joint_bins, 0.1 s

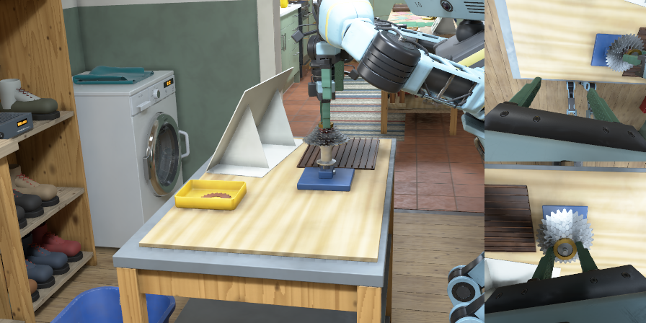R joints 134 14 -94 88 -75 89 59, 502 -15 194, -1 1 -100, -26 97 1, 41. L joints 146 42 -85 104 115 -107 57, 450 199 329, -1 0 -100, -17 -99 0, 89. Torso joints 367. Base. Camera 250 1713 640, 27 -91 -30, -96 -26 -5

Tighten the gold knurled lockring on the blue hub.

132 127 124 127 132 125 151 75 128 128 128 128 128 128 128 206 127 128 128 128
